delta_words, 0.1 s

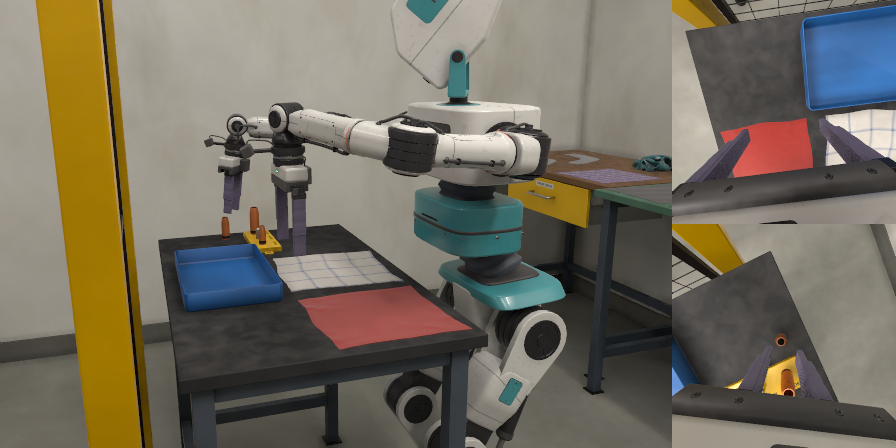R -330 413 1914, -12 99 3, 28 0 96, 43. L -100 352 1284, 0 100 0, -32 0 95, 128. Base. Camera 1313, 0 24 97, 100 1 0

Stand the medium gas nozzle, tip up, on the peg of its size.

R left 24 down 4 tipaway 1 tipleft 2 L right 0 B500500500
